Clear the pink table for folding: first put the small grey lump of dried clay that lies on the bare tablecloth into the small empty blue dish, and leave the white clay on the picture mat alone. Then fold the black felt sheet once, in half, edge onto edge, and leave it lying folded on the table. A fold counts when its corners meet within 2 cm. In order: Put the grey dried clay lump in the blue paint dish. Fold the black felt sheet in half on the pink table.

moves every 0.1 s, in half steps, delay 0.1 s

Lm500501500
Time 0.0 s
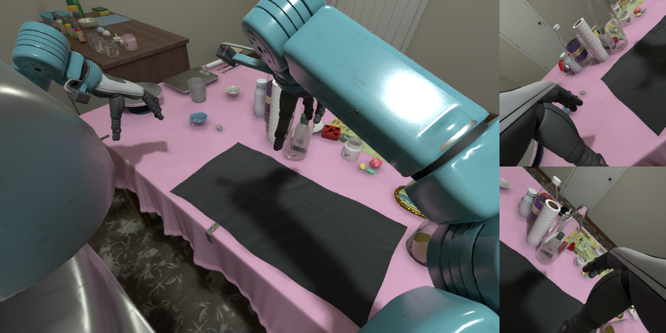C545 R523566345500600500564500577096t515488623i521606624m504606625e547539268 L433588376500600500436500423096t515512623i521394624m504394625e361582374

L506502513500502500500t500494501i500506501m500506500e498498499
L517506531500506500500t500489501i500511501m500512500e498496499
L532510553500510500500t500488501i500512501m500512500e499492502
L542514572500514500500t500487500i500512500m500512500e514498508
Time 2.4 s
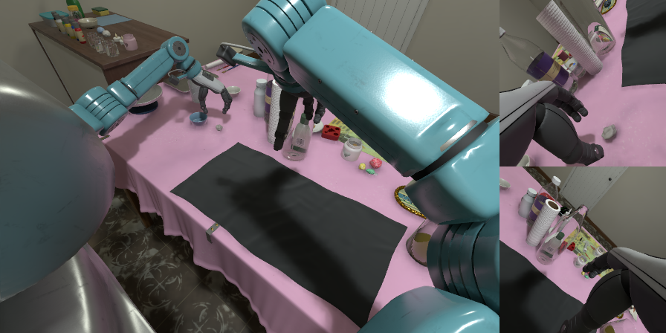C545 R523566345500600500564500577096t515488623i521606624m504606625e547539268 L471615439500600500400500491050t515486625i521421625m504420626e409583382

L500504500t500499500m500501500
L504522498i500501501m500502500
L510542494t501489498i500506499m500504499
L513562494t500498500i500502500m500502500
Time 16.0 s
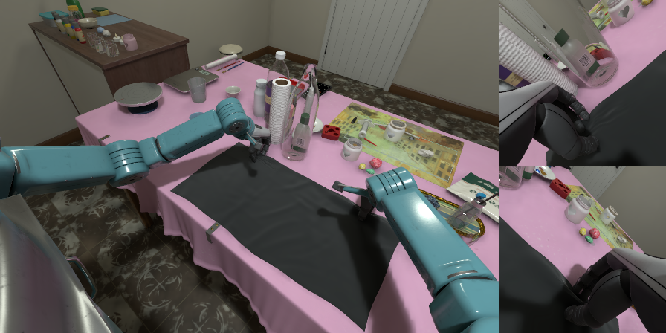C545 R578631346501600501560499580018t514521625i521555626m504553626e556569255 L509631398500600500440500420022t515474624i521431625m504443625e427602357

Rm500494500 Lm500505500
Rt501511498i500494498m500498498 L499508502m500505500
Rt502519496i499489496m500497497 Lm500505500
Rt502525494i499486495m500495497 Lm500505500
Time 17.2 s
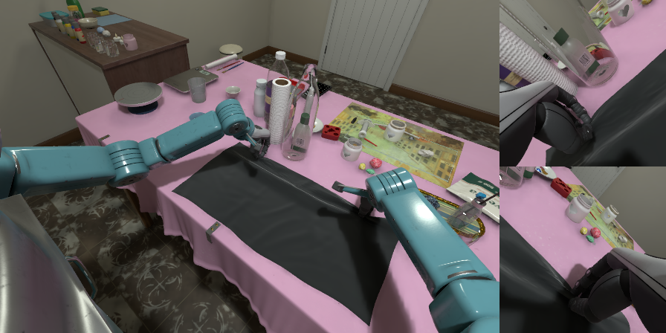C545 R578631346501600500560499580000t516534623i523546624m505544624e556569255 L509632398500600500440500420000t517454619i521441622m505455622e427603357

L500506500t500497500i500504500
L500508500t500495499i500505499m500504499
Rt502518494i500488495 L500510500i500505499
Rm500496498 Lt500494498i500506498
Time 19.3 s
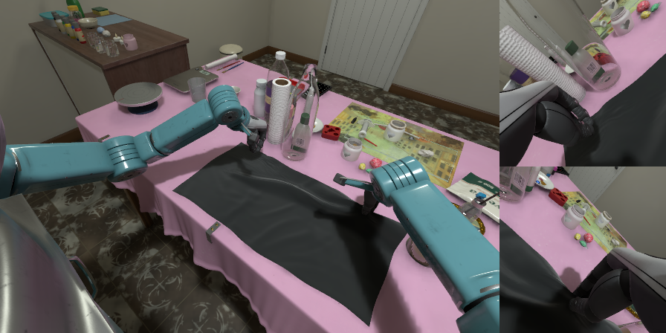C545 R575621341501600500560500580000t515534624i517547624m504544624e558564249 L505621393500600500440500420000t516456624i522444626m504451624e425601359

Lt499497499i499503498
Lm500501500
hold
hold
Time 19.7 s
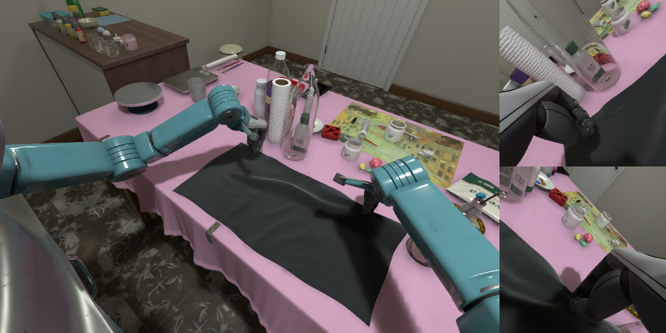C545 R574621341500600500560500580000t515534624i517547624m504544624e558564249 L505621394500600500440500420000t516456624i521445625m504450625e425601359

R504504505 L504500500t500499499i500502499m500499500
R507508508 L509500500t499508500i500494500m500490501
R509514512 L513500501t499520501i500484501m500479502
R512518516 L518502501t499525500i500480500m500480500
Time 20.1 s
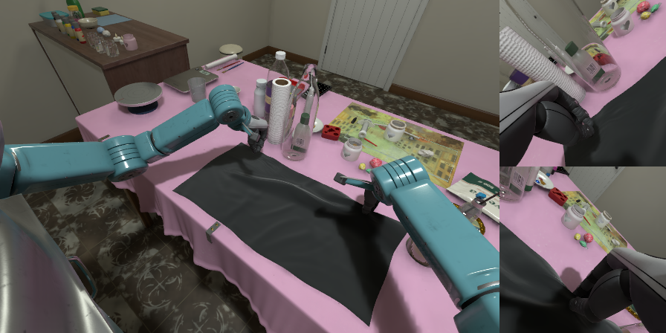C545 R575622342500600500560500580000t515534624i517547624m504544624e558565251 L507621394500600500440500420001t515460624i521443625m504445625e426600359

R510520515 L520500502t500519500m500484499
R509522512 L520500502m500491499
R505522507 L518500501501500498500
R502518504 L515502502
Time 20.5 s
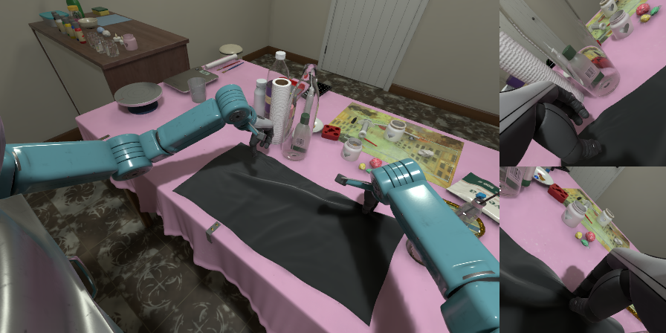C545 R577626345500600500560500580000t515534624i517547624m504544624e556567254 L511621394500600500440500420041t515481624i521425625m504425625e430598358

R502514501 L511500501
R502510501 L506500501
R500506500
hold
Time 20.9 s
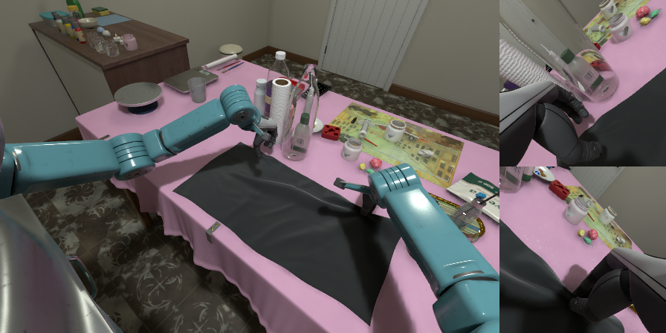C545 R578629346500600500560500580000t515534624i517547624m504544624e556568254 L513621394500600501440501420043t515482624i521424625m504424625e431598357

hold
hold
hold
L500514500
L501528498
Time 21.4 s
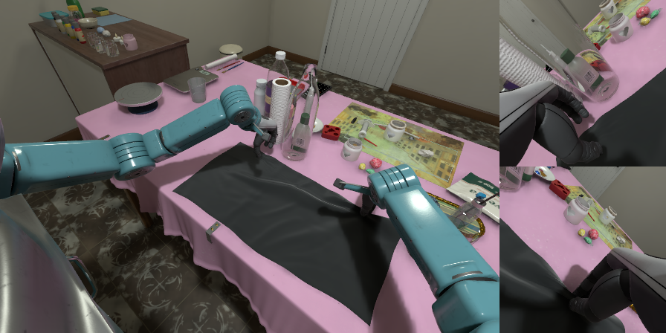C545 R578629345500600500560500580000t515534624i517547624m504544624e556568254 L513622394501600501440501420043t515482624i521424625m504424625e431598357

L499540497
L498542499
L499534502
L500522500
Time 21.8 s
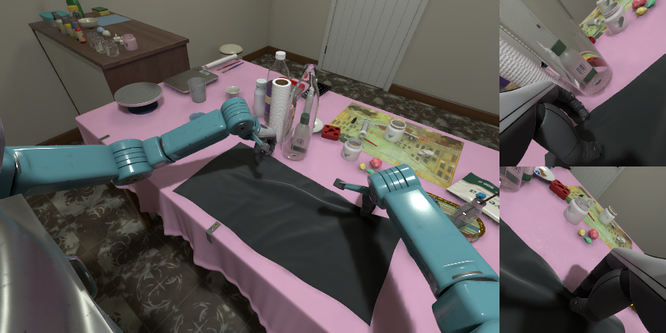C545 R578629345500600500560500580000t515534624i517547624m504544624e556568254 L513630394500600501440501420043t515482624i521424625m504424625e430601356

hold
L500504500
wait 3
L500504500
L500506500
hold
L500508500
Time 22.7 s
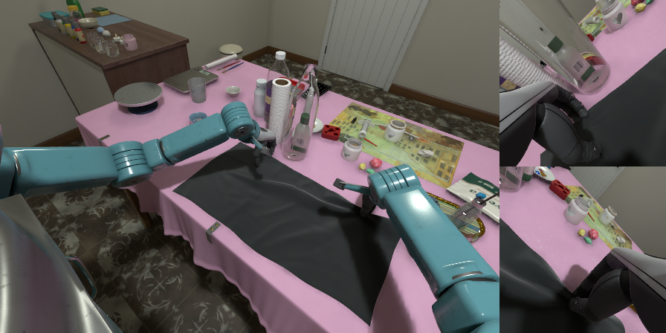C545 R578629345501600500560500580000t515534624i517547624m504544624e556568254 L513631394501600501440501420043t515482624i521425625m504424625e429602355

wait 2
Lt500494500i500504500m500504500
hold
Li500504500m500505500
Lt501499500i500504500m500505500
Li500504500
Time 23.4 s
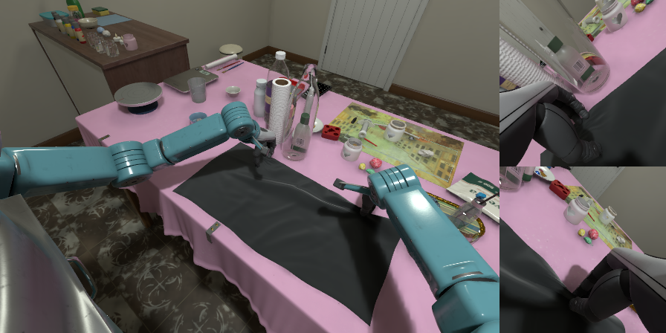C545 R578629345501600500560500580000t515534624i517547624m504544624e556568254 L513631394500600500440501420038t514481625i521428625m504428625e430602355

Li500504500m500505500
L500510500i500505500m500505500
Lm500505500
Li500505500m500505500
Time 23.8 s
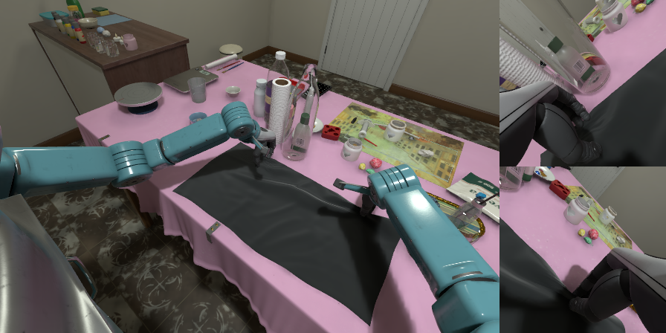C545 R578629345501600500560500580000t515534624i517547624m504544624e556568254 L513631394501600501440501420034t514483625i521433625m504434625e430602355

L498508499i500505500m500505500
Li500505500m500505500
L498510499i500506500m500505500
Li500502500m500505500
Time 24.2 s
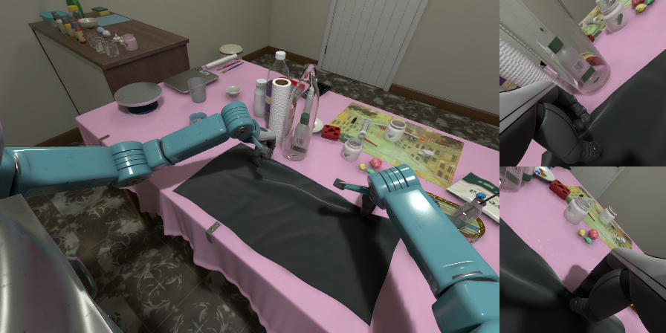C545 R578629345500600500560500580000t515534624i517547624m504544624e556568254 L513631394501600501440502420030t515482625i521435626m504440625e429602355

Lt500499500i500501499m500505500
Lm500505500
Lm500505500
Lm500506500
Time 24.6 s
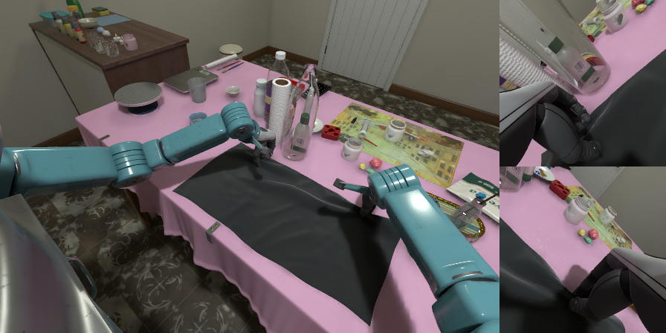C545 R578629345501600500560500580000t515534624i517547624m504544624e556568254 L513631394501600501440501420026t515481624i521436625m504446626e429602355

Lm500506500
Lt500497500m500501499
Lt501489498i500505499m500502498
Lt501481496i500510497m500504497
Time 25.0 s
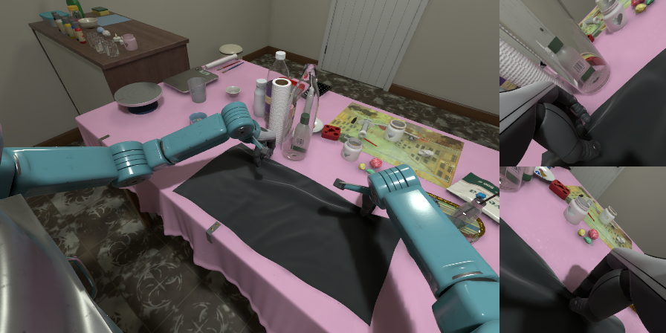C545 R578629345501600500560500580000t515534624i517547624m504544624e556568254 L513631394501600501440501420022t515480624i521436625m504449625e429602355

Lt502477495i499513496m500506497
hold
Lt501488497i499506498m500504499
Li500504499m500505499
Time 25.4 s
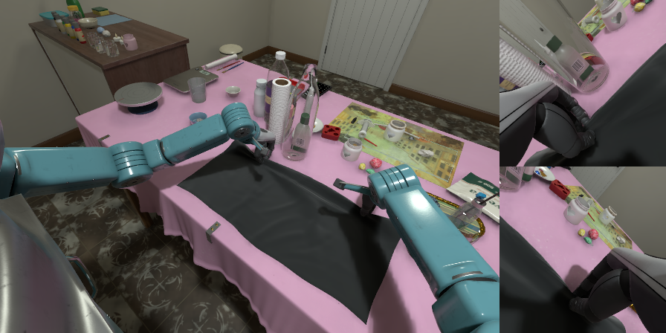C545 R578629345501600500560500580000t515534624i517547624m504544624e556568254 L513632394501600500440501420000t516464622i520448622m504453623e429602355

Lt501490497i500504499m501506499
L499506502t501489497i500505499m501506499
Lt501488496i500506499m501506498
hold
Lt501486496i500506498
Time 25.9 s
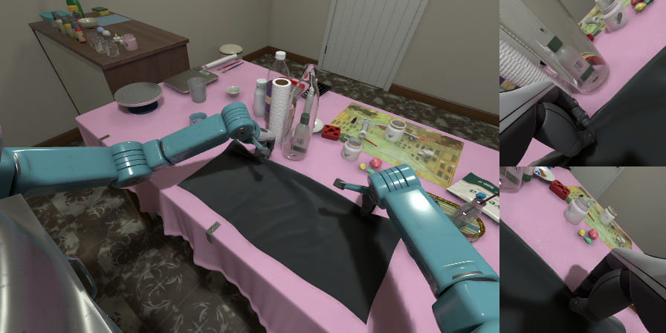C545 R578629345501600500560500580000t515534624i517547624m504544624e556568254 L513631394501600501440501420000t516464622i521450623m505455624e429602355

hold
Li499506498
hold
R500500500 L498506499t500485494i499507497
R500492500 L498496499
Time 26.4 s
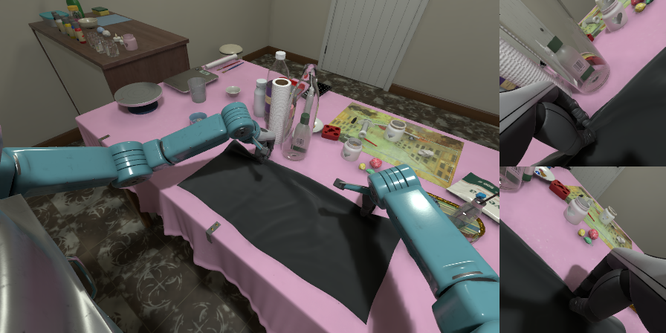C545 R578629345500600500560500580000t515534624i517547624m504544624e556568254 L513631394501600501440501420000t516464623i520450623m505454624e429602355

R499482497 L497484498t501485495
R495472493 L492464493
R490464485 L489452487
R487460479 L483450481i500508497
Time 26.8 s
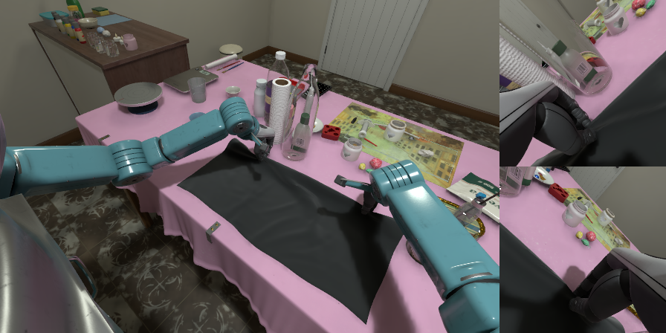C545 R577623344501600500560499580000t515534624i517547624m504544624e557566252 L511625392501600501440501420000t516464623i520450623m505454625e429601356

R483462474 L478456478e486490517
R482468476 L478464478e480488523
R486476480e507482479 L482474483t501484494e484490516
R494488487 L490488490
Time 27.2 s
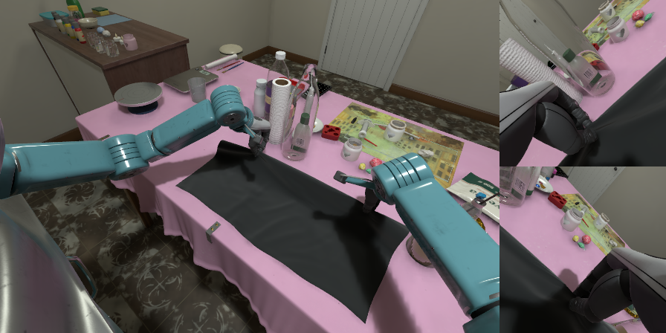C545 R573617339501600500560499580000t515534624i517547624m504544624e559562246 L507617388501600501440501420000t517464623i520450624m505454625e426599360

R499496495
hold
hold
L500498500
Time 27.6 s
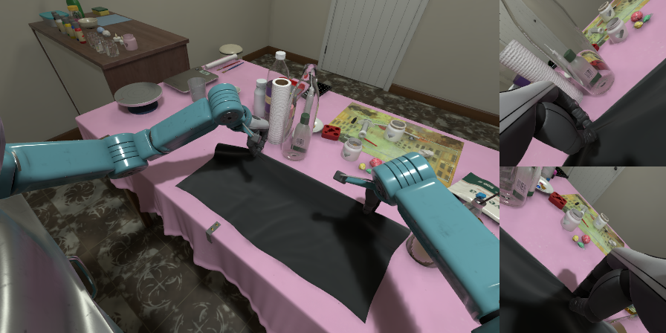C545 R573616338500600500560500580000t515534624i517547624m504544624e559562246 L507617388500600501440501420000t517464623i520450624m505454625e426599360

R500500500
hold
hold
hold
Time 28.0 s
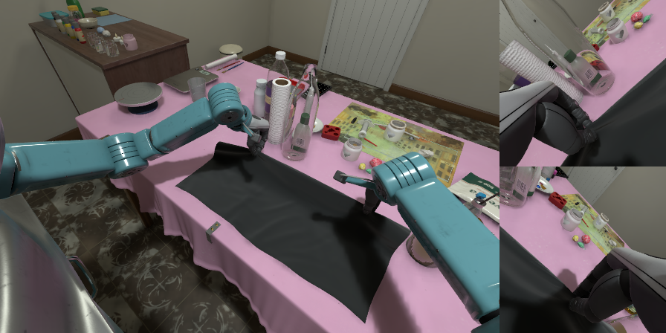C545 R573616338500600500560500580000t515534624i517547624m504544624e559562246 L507617387500600501440501420000t517464623i520450624m505454625e426599360

hold
hold
hold
hold
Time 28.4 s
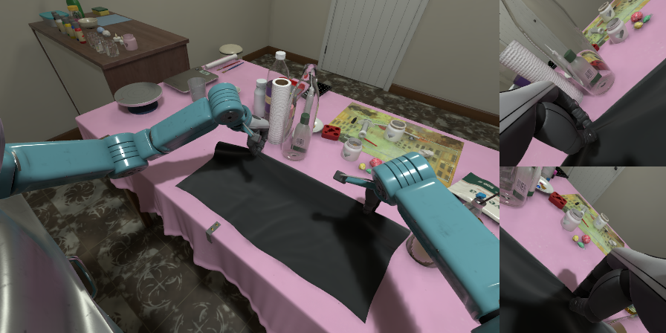C545 R573616338500600500560500580000t515534624i517547624m504544624e559562246 L507617387500600501440501420000t517464623i520450624m505454625e426599360

hold
hold
hold
hold
hold
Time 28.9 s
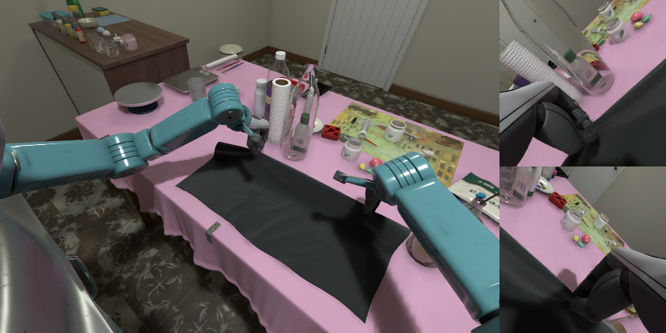C545 R573616338500600500560500580000t515534624i517547624m504544624e559562246 L507617387500600501440501420000t517464623i520450624m505454625e426599360

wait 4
R491488488503500499500 L492488491501502498500
R479476472504502498500 L481476477
R466474455505502496500 L467474461505502496500
R457484443506502494500 L462482450507502495500
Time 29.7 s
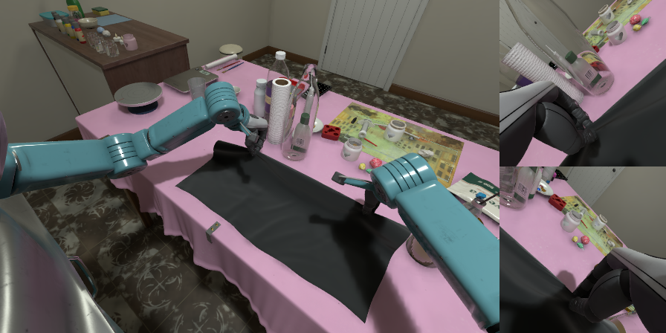C545 R570613335502600502560497580000t515534624i517547624m504544624e561561240 L504613384502600501440502420000t517464623i520450624m505454625e423601360

R454504439507502495500 L458502448507502495500
R454522439506502497500e505508443 L458520448506502497500
R456538445505502496500e503516451 L459536451505502496500
R458546448505502496500e500522461 L462544453505502496500
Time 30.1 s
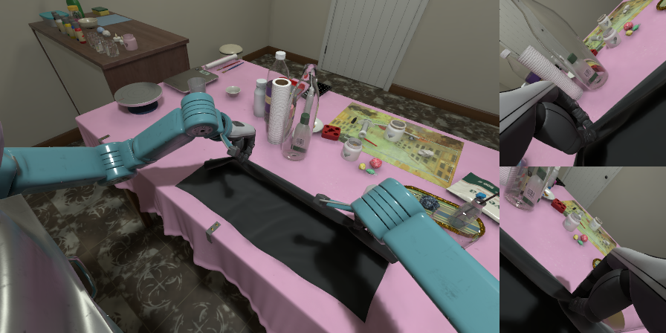C545 R560615323506600507561491578000t515534624i517547624m504544624e562563228 L495615374506600507439509422000t517464623i520450624m505454625e414608358

R460554449505502496500e499526462 L466550455505502496500
R463552451506502497500e497526466 L467550458506502497500
R468542459505502496500 L470542464505502496500
R475530467504502498500 L477530471504502498500
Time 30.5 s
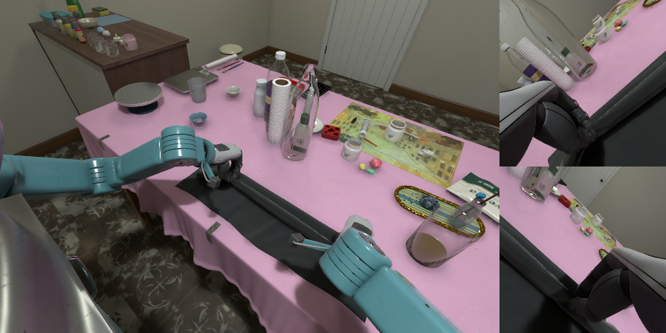C545 R552625313509599512562485577000t515534624i517547624m504544624e561568221 L488625365509599511438515423000t517464623i520450624m505454625e404616353

R482518476 L484518479
R488510481501500498500 L487510486503500499500
R492504491501500498500 L493504492
R498502496
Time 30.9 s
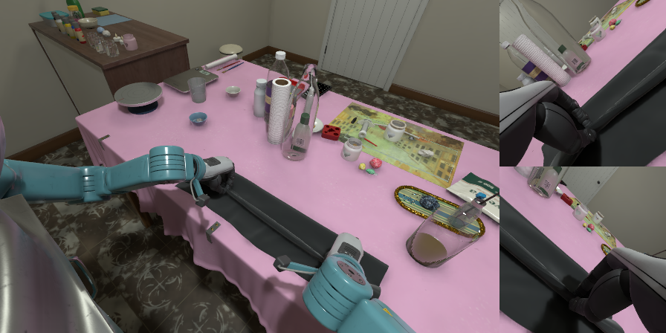C545 R548629308511598513562483576000t515534624i517547624m504544624e560570218 L485628361511599513438517424000t517464623i520450624m505454625e400618351

L500500500
hold
hold
hold
R502502501493500505500 L502500501492500507500
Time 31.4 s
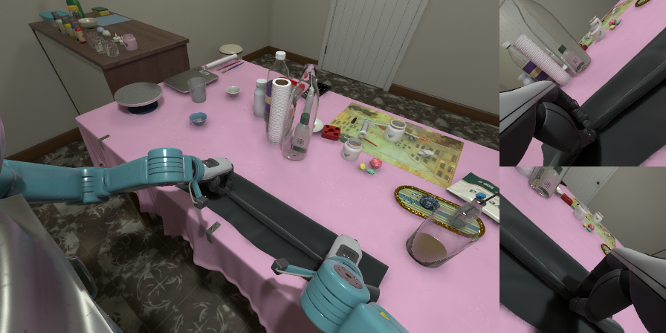C545 R548629308511598514562483576000t515534624i517547624m504544624e560570218 L485628361511599513438517424000t517464623i520450624m505454625e400618351

R503502502485500510500t502512496i502494497m500503500 L501502503484500512500t500491497i500502499m500499499
R502504504481500512500t501498500i503510502m499518502 L502504504483500513500t499505500i501488502m499486501
R501504503484500512500t500487501i502520501m500531503 L502506504486500513500t499515501i501478502m499475501
R502502501491498508500t500483501i502524501m500524501 L501504503491500508500t499518501i501477501m500478501e511490509
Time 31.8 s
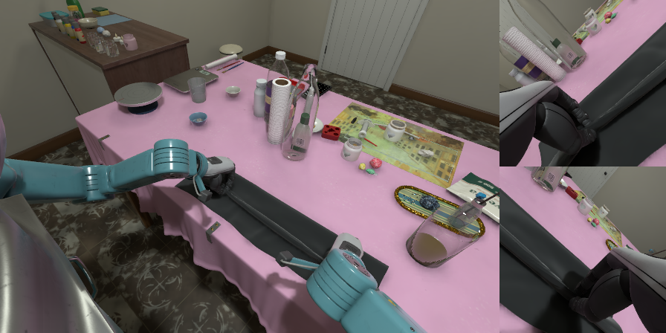C545 R548629308504600504563495577003t515534623i520551625m504554625e561568222 L485629361503600504437505423004t516465623i521444625m504447625e405617352

R498500499494498506500t500487501i501520500m500515500 L498502499493500505500i500486500m500483500
R490498490493500505500 L491500488493500505500m500492500
R482496478489500507500i500504500m500502500 L483498477492502507500t500502500
R477496471488500509500 L477496471488500509500m500499500
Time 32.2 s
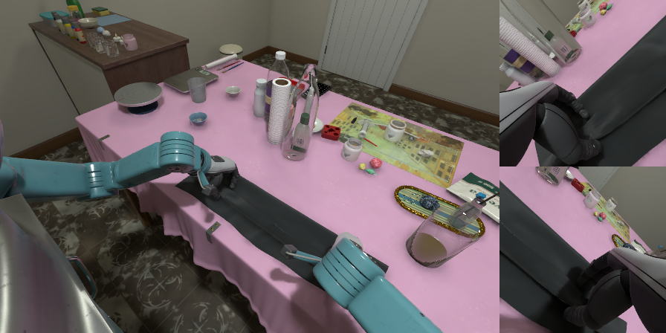C545 R546629306499600498563503578040t515519624i521574626m504575626e561567222 L483630359498600497437497423040t515481624i521426625m504426625e405616353

R475496467487500511500e500486491 L474496469487500511500
R473496466487500511500 L473494466487500511500
R475492467487500511500 L476492466487500511500e499480525
R476484470488500509500 L478482469488500509500e494450559
